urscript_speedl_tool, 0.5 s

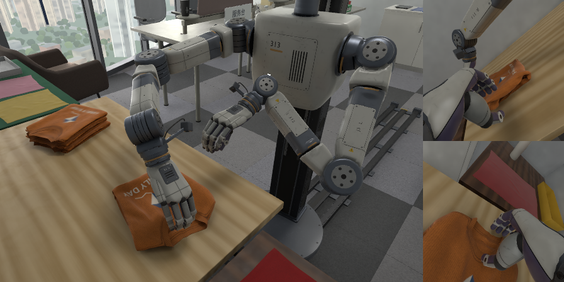R -80 533 499, -3 100 4, 62 6 -78, 54, tips 15 12 124, 21 82 125, 4 81 125, -13 82 121, -28 84 109. L 7 480 706, -33 91 -26, 71 42 56, 44, tips 14 -17 124, 21 -76 125, 4 -76 125, -13 -77 122, -28 -78 109. Base. Camera 1387, 0 55 84, 100 0 0

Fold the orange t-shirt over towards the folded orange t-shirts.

speedl(in_tool([0.001, 0.003, 0.042, 0.00, 0.00, 0.00]), a=5) # right
rq_move(101) # right
set_thumb([0.000, -0.003, 0.000]) # right
set_index([0.000, 0.000, 0.000]) # right
set_middle([0.000, 0.002, 0.000]) # right
set_ring([0.000, 0.002, 0.000]) # right
set_little([0.000, 0.002, 0.001]) # right
speedl(in_tool([0.000, 0.000, 0.000, 0.00, 0.00, 0.00]), a=5) # left
rq_move(138) # left
set_thumb([0.000, 0.000, 0.000]) # left
set_index([0.000, 0.000, 0.000]) # left
set_middle([0.000, 0.000, 0.000]) # left
set_ring([0.000, 0.000, 0.000]) # left
set_little([0.000, 0.000, 0.000]) # left
set_base([0.000, 0.000, 0.000])
